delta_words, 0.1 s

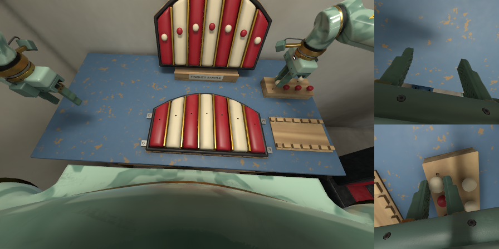R 378 393 369, 0 100 0, 5 0 100, 22. L -404 345 241, 0 100 0, 100 0 -6, 68. Base. Head 3 66. Camera 471, 0 91 41, 100 0 0

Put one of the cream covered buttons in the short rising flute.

R left 22 up 33 near 7 tipaway 0 close 22 L right 0 B500500500
